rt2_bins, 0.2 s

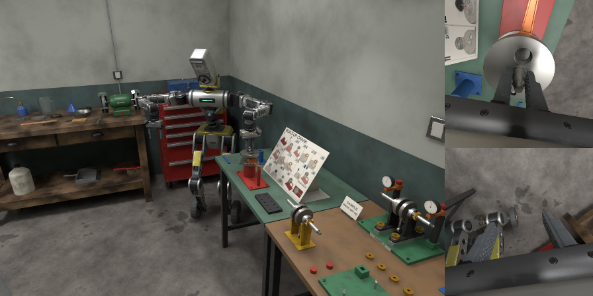R 329 -320 132, 0 0 -100, 0 -100 0, 70. L 545 372 178, 0 0 -100, 51 -86 0, 20. Base. Camera 2115 587 850, -90 -22 -39, -23 97 -2

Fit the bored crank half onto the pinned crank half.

0 128 128 128 128 128 128 93 128 128 127 128 129 128 186 128 128 128
